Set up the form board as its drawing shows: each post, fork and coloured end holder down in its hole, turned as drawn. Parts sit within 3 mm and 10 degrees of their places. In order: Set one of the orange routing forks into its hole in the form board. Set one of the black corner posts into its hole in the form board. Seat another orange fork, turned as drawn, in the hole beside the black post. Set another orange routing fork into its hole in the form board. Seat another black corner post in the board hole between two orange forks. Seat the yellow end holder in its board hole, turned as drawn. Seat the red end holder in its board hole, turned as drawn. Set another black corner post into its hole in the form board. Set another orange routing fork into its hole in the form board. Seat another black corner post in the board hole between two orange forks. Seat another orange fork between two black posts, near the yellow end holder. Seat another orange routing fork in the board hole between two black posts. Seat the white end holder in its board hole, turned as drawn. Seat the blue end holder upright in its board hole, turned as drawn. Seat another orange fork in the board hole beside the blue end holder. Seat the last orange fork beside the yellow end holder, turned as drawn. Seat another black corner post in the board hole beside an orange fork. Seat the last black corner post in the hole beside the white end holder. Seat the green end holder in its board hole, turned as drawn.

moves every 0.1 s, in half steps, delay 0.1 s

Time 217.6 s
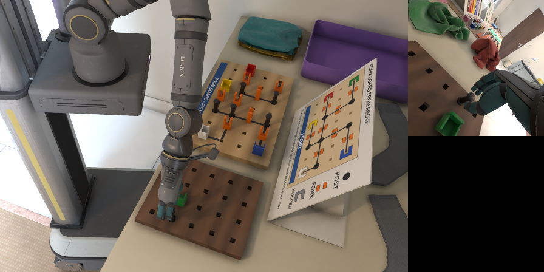C549 R493684356500600500466500406026t513520604i517558606m503559605e495580433

R500516497t500504500i500494500m500495500
Rt500504500i500494500m500495500
Rt500504500i500494500m500495500
Rt500504500i500493500m500495500
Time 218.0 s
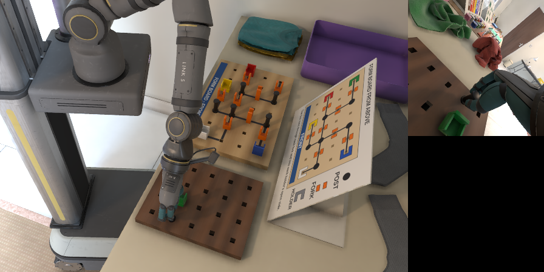C549 R493686356500600500466500406014t513525604i517551606m503552605e497582432

Rt500504500i500493500m500495500
Rt500499500i500498499m500495500
Rm500495500
R501500499t500503499i500496498m500499499
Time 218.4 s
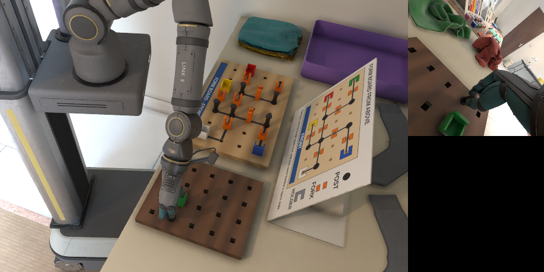C549 R493686356500600500466500406008t513526605i518547607m503547605e497582432

R501480499t500509498i500492498
R503454500t500510497
R506422508t500509498m501499499
R514404524
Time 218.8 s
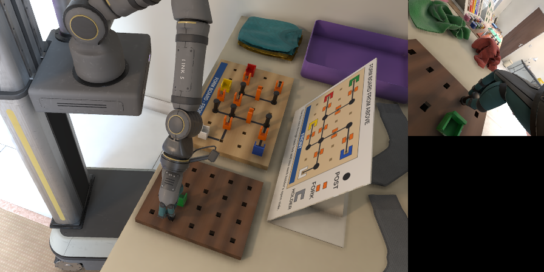C549 R493683356500600500466500406006t513527605i518546606m503546605e495580433

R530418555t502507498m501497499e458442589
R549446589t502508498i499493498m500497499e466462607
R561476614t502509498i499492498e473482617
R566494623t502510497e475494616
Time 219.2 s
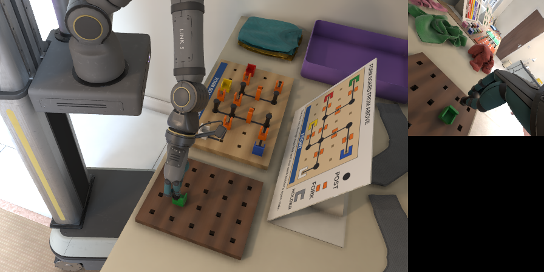C549 R497669364501600500466500406006t512527605i518546606m504546605e489571444

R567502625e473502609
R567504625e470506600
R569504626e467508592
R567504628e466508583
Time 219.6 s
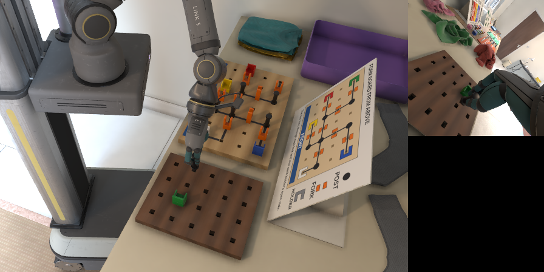C549 R508668384500600500466500406004t513527605i518543606m503547605e486570460

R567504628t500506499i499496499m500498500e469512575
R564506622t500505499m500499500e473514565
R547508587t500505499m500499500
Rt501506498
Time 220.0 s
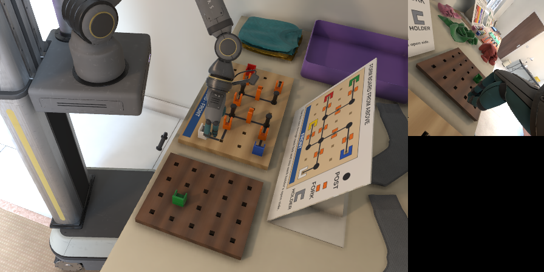C549 R519668405500600500466500406000t513533603i517541605m503543604e482572472

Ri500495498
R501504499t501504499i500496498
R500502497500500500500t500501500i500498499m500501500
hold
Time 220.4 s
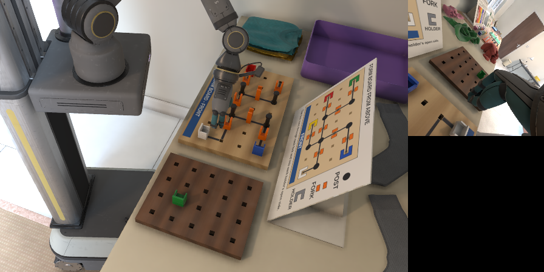C549 R522669411500600500466500406000t513534603i518541605m503543604e481573474

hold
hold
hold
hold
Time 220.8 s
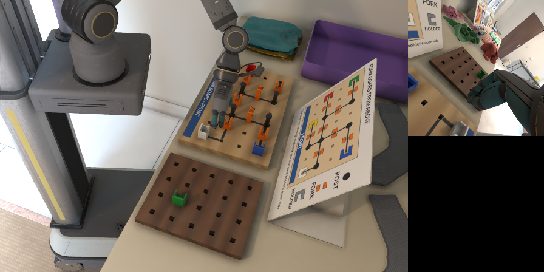C549 R522669411500600500466500406000t513533604i518541605m503544604e481573474

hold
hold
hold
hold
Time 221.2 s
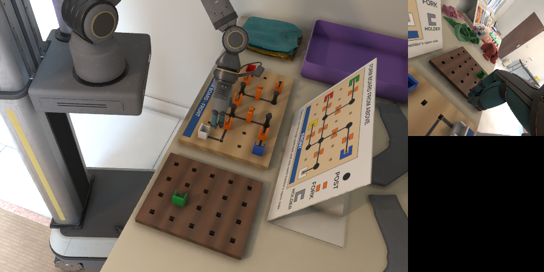C549 R522669411500600500466500406000t513533604i518541605m503544604e481573474

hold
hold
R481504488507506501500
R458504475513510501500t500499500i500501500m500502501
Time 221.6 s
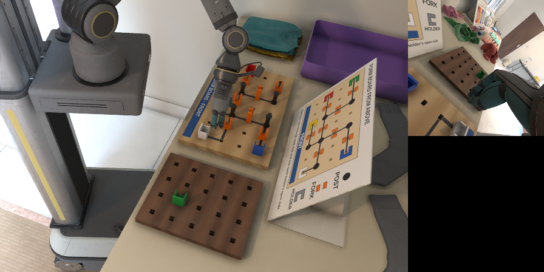C549 R522669411500600500466500406000t513533604i518541605m503544604e481573474

R426504456517514502500t500497501i500506501m500505501
R403502443520516502500t500495501i500510501m500507501
R386502435520516502500i500508500
R377502433521516501500m500503500
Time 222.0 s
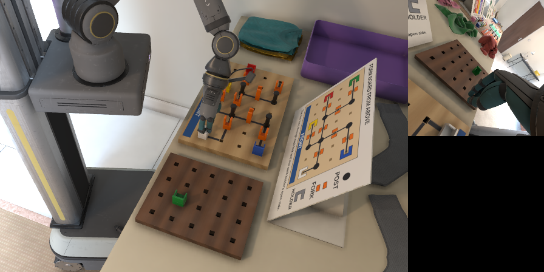C549 R512669406500600508460507409003t512531604i518546606m503548605e480568468

R373504434518516501500
R372504436518516501500
R373506437518516501500
R373506437520516499500
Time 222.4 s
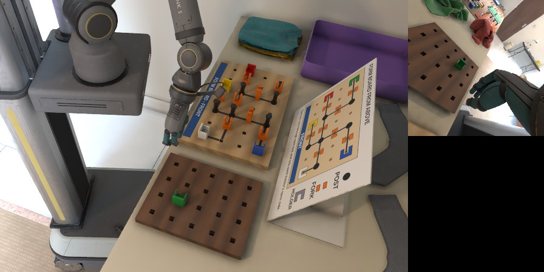C549 R491668397501598519452517414010t512528605i518551605m503551605e476561457

R372506438520516499500
R370506440520516499500
R369508441520516499500
R366508441520516499500
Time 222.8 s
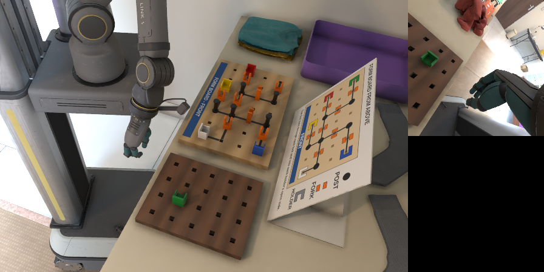C549 R470668388504595530444527421010t512528605i518551605m503551605e471557443

R366508441518516498500
R366508444518516498500
R371512448518516498500
R377516454518516498500
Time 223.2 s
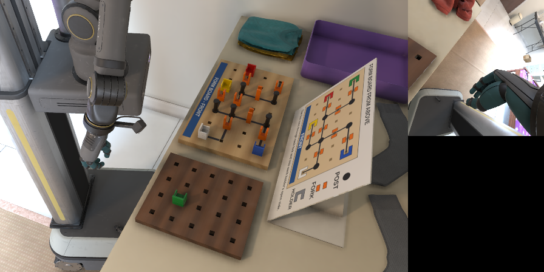C549 R449669379509591540438536430010t512528605i518551605m503551605e466556428

R398520460517516497500
R421522471518516495500
R450522478518516495500
R470520486518516495500
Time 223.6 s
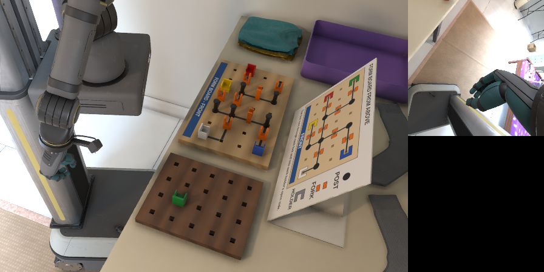C549 R431671373515586548433545440010t512528605i518551605m503551605e462560413

R486516492
hold
hold
hold
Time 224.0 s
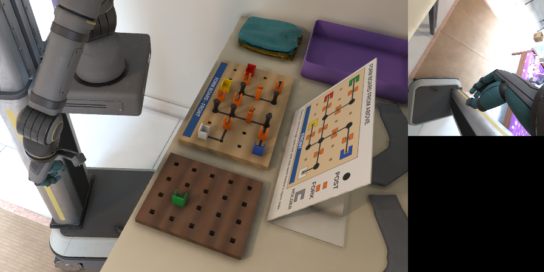C549 R427673372521582554431551449010t512528605i518551605m503551605e461564407

hold
R501506496
R501514496e496502510
R501526496e496514510
R500536497e495526512
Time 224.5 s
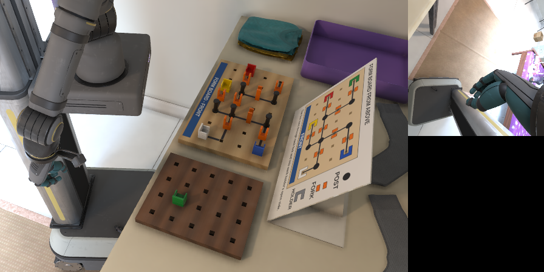C549 R427674372521582553431551449010t512528605i518551605m503551605e461565406

R500546497e496536513
R500554497e498544511
R501564496e499550507
R503570497e500554503
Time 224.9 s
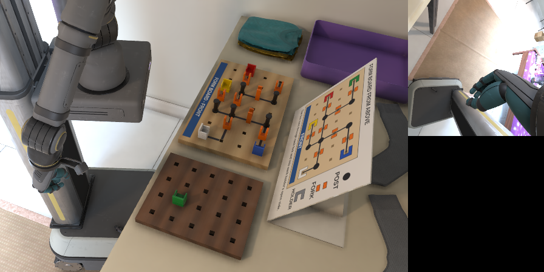C549 R427681372521582553431551449010t512528605i518551605m503551605e460571406

R503566497e499552504
R501560499e499548507
R500556497e498546509
R500554497e498544511
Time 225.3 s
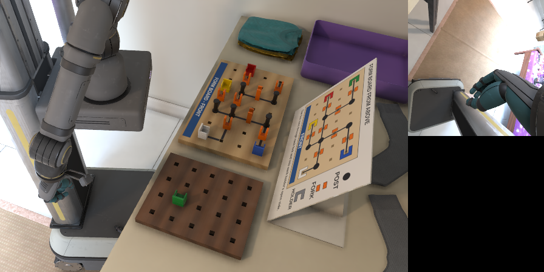C549 R427692372521582553431551449010t512528605i518551605m503551605e461581405

R500556497e498546509
R500554497e498544511
R500558497e498546509
R500556497e499546510
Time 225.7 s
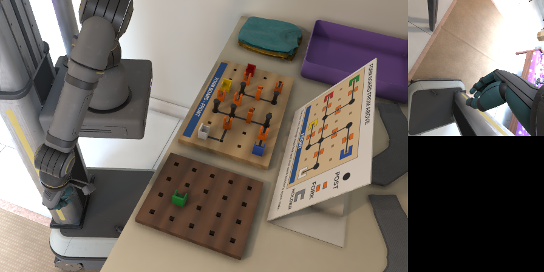C549 R427700372521582553431551449010t512528605i518551605m503551605e461589405

R501556499e499546510
R503554497e498544511
R503556497e498546509
R500556497e498546509
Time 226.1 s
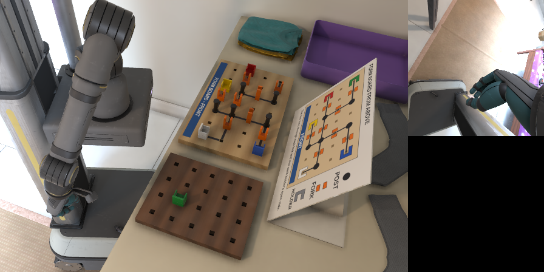C549 R427709372521582553431551449010t512528605i518551605m503551605e461598406

R500556497e499546510
R500554497e498546511
R500556497e499548510
R500558497e498548509
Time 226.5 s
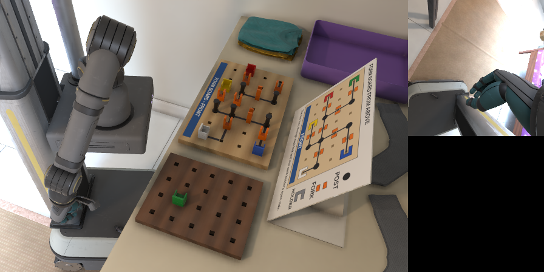C549 R427718372521582553431551449010t512528605i518551605m503551605e461607406

R501556499e498548509
R501556499e498546509
R501556499e498546509
R500556497e498546509
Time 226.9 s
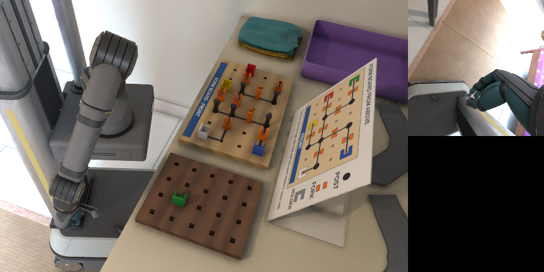C549 R427727372521582553431551449010t512528605i518551605m503551605e461616406

R500558497e499548507
R500554497e499546510
R501556499e499546510
R501554499e498546511
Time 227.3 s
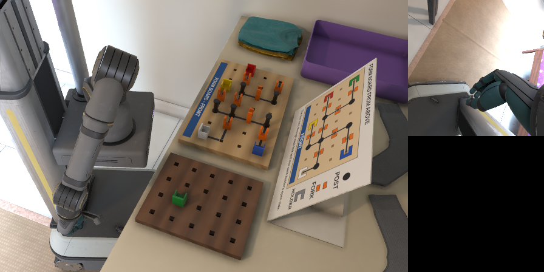C549 R427736372521582553431551449010t512528605i518551605m503551605e461625405

R501556499e498548509
R500552497e498546511
R500548497e498542514
R500538497e496534516
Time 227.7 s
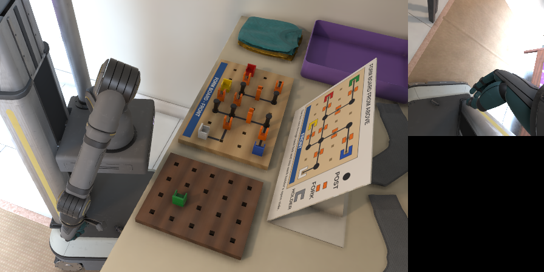C549 R427744372521582553431551449010t512528605i518551605m503551605e461633406

R501528499e498522514
Re498510511
hold
hold
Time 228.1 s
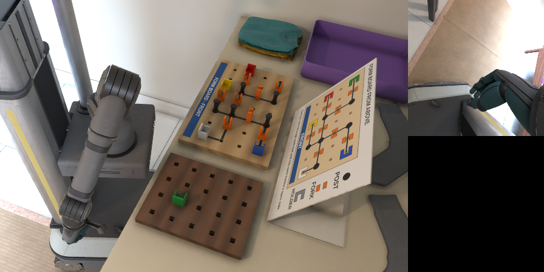C549 R427748372521582553431551449010t512528605i518551605m503551605e460639407

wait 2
R500506497503498500500
R499512501506488500500
R497520506514474499500
R493530513523458499500
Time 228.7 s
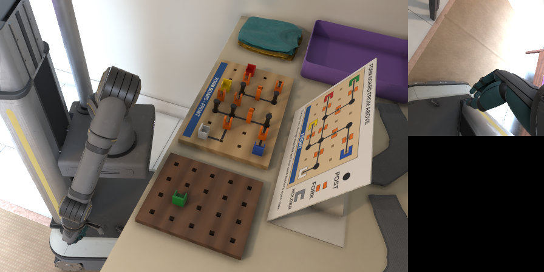C549 R427749373519581555432552448010t512528605i518551605m503551605e460639406

R489540520535440497500
R485550527545424493500e501536460
R484560535553410487500e500546450
R485570543563400479500e495556446
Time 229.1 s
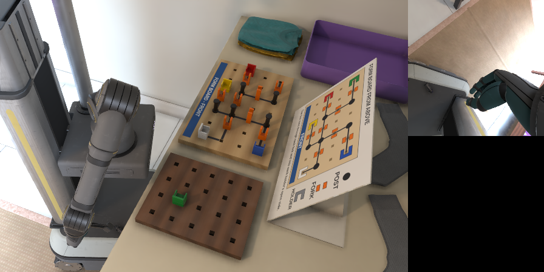C549 R424754377499568573453565439010t512528605i518551605m503551605e460644401

R485580549571392468500e486564441
R488588554576386456500e476574437
R492594558580384443500e467580439
R500600562579384432500e458584442
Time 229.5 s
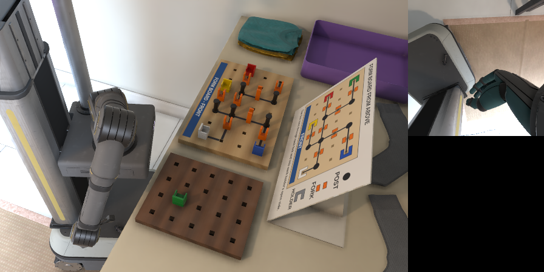C549 R420766385459540582502590457010t512528605i518551605m503551605e459655391

R511606565578388419500e451588450
R522608564573394409500e447590457
R535608562567402401500e442590465
R546604559557410397500e440584474
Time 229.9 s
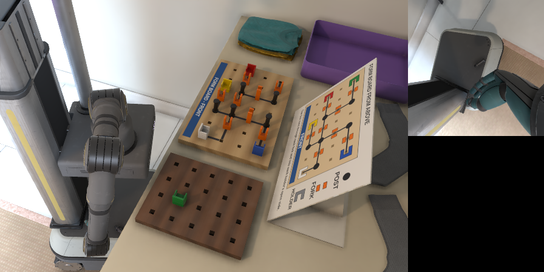C549 R421782395428535561554583516010t512528605i518551605m503551605e451670381

R556596554548422398500e440578483
R561586549539432402500
R564574540529444410500
R561562532521454421500
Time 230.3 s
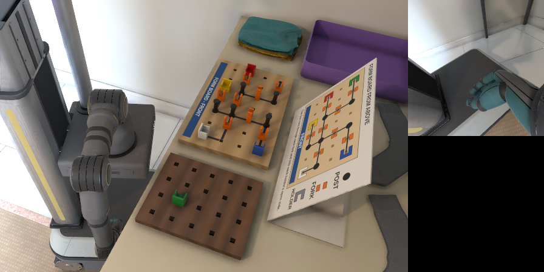C549 R430798404433561542570534562010t512528605i518551605m503551605e442685378

R555550523514466434500
R543536518511476450500
R529524510506484467500
R516514504502492483500
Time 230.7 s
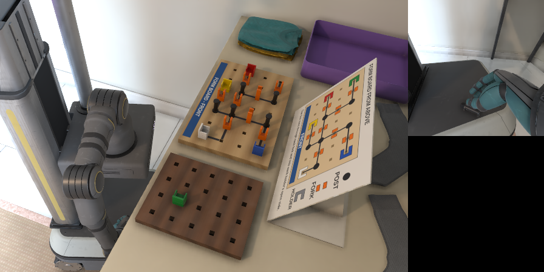C549 R439807408452580536563503577010t512528605i518551605m503551605e436694378

hold
R501504499
hold
R500502500
hold
R500506500496500496500t500496500i500504500m500504500
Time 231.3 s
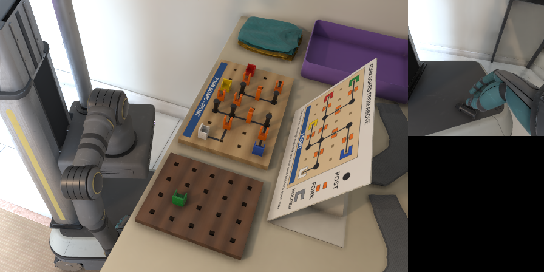C549 R441807408455582535562500579010t512528605i518551605m503551605e434695378

R499512501488500486500t500491500i500509500m500509500
R496520502479502475500
R493524505476502470500
R493526505473502467500
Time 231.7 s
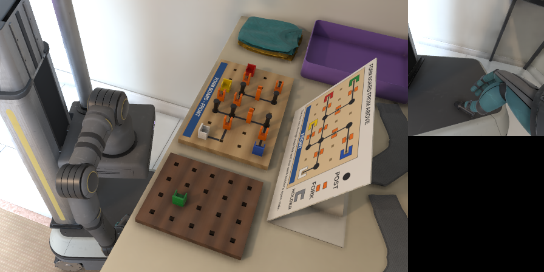C549 R441809408462588529562501578025t512521605i518558605m503558605e431694378

R493526505473502467500
R493526505473502467500
R493526505475504466500
R495526506475502466500
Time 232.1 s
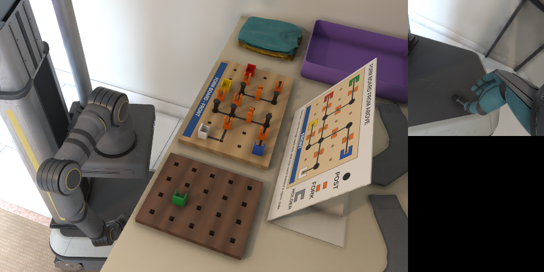C549 R440813409480597516563501578028t512519605i518560605m503560605e420693381

R495526506473502467500
R496526504476502473500
R496528504485502481500
R499528501
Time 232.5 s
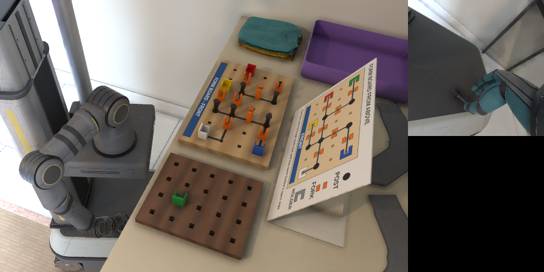C549 R440817410498600502564500577028t512519605i518560605m503560605e406696388

R500526500
R501524499
R500520500
R499518499
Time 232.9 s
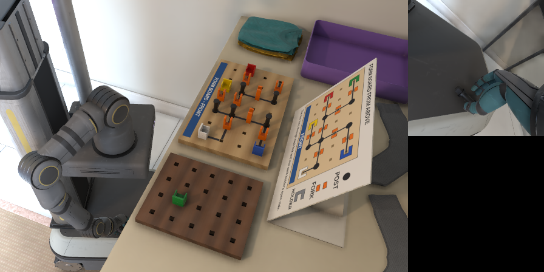C549 R440821410501600500564500576028t512519605i518560605m503560605e403700390

R499516499
R500514500
R501512499
hold
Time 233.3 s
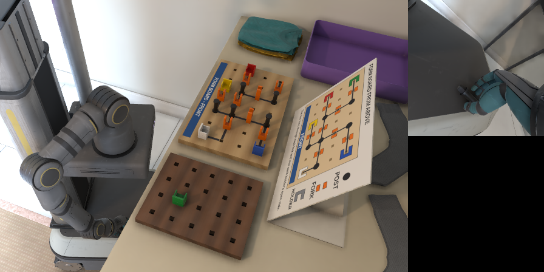C549 R440823410501600500564500576028t512519605i518560605m503560605e403702391

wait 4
R500504500
R499504501
hold
hold
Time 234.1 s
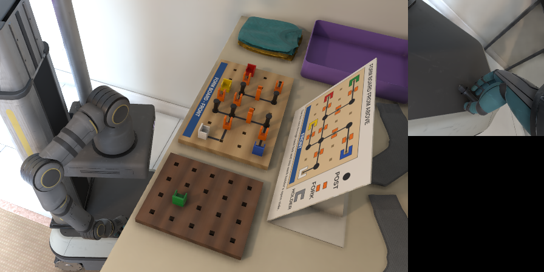C549 R440824410500600500564500576028t512519605i518560605m503560605e404703391

hold
Rt500504500i500498500m500498500
R501502499t500507500i500495500m500495500
hold
Rt500506500i500495500m500495500
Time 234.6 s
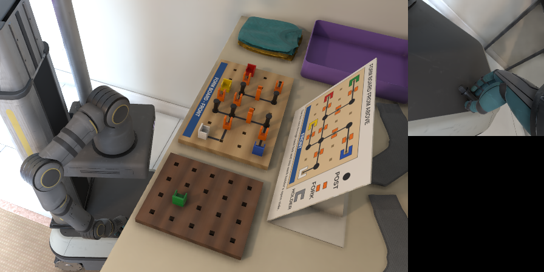C549 R439824410500600500564500576021t512523605i518557605m503557605e403703391

Rt500505500i500495500m500495500
Rt500505500i500495500m500495500
Rt500505500i500495500m500495500
Rt500502500i500495500m500497500
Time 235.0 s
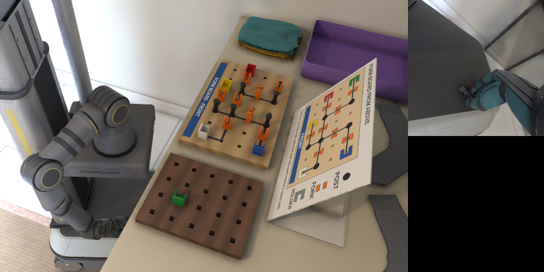C549 R440824410500600500564500576011t512528605i518552605m503552605e404703391

Rt501505498i500498499m500499499
Rt501509497i500496498m500498499
Rt501512496i499495498
Rm500497499
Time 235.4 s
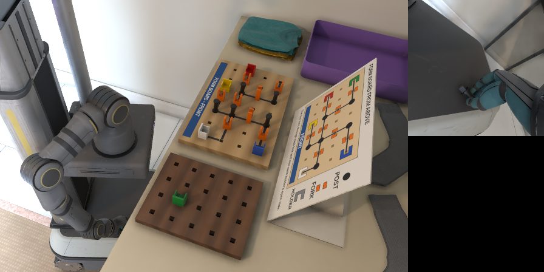C549 R440824410500600500564500576009t513529605i518551605m503551605e404703391

Ri499494498m500496498
Rt501509497i500493498
hold
hold
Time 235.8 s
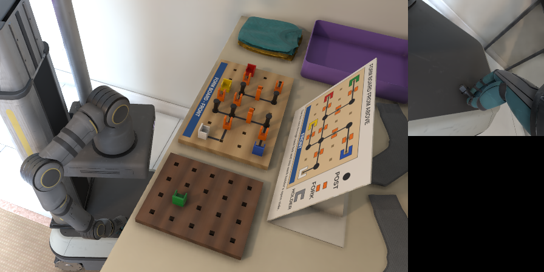C549 R440824410500600500564500576008t513530604i517551605m503551605e404703391

hold
R500498500
R500494500
R500486500
R500480497
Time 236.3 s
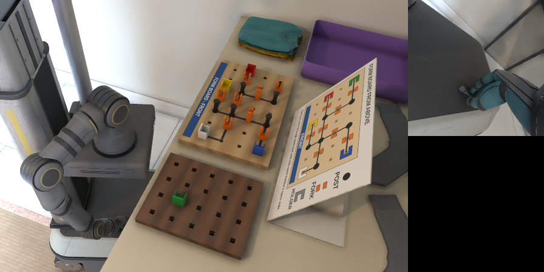C549 R440823410500600500564500576008t513530604i518551605m503551605e403702391

R501482499
hold
hold
hold
